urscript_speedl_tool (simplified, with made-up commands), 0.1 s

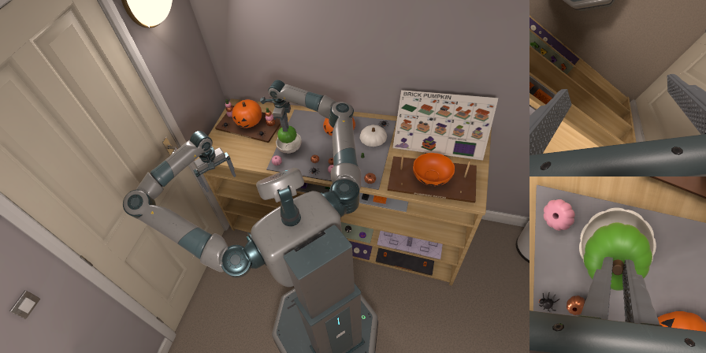R -176 1416 1476, 0 100 0, 31 0 95, 15. L -468 1288 1063, 0 100 0, -87 0 -49, 128. Base. Camera 1581, -16 76 63, 98 20 0

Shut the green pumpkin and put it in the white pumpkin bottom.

right: speedl(in_tool([0.005, -0.010, 0.126, 0.00, 0.00, 0.00]), a=5)
right: rq_move(254)
left: speedl(in_tool([0.000, 0.000, 0.000, 0.00, 0.00, 0.00]), a=5)
left: rq_move(0)
set_base([0.000, 0.000, 0.00])
